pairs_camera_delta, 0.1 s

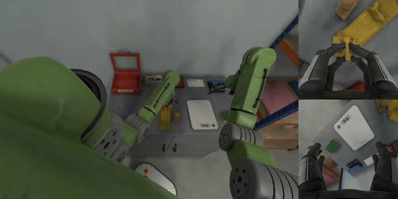R 399 -13 682, 0 55 84, -79 -51 33, 126, tips 18 -74 147, 18 74 147, -18 74 147, -18 -74 147. L 111 28 872, 0 54 84, -79 52 -33, 1, tips 18 5 147, 18 -12 147, -18 -5 148, -18 11 147. Base. Head 37 57. Camera 811, 0 -54 -84

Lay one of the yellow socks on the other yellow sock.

R: position x=+0 y=+0 z=+0 | L: position x=-8 y=+15 z=+15 rotation rx=-0.4 ry=-0.2 rz=-0.5 grip=-1 thumb thumb_x=+0 thumb_y=-25 thumb_z=-15 index index_x=+0 index_y=+35 index_z=-21 middle middle_x=+0 middle_y=+35 middle_z=-24 ring ring_x=+0 ring_y=-34 ring_z=-21 | base forward=+0 left=+0 turn_left=+0.0 | head pan=-0.1 tilt=-0.1
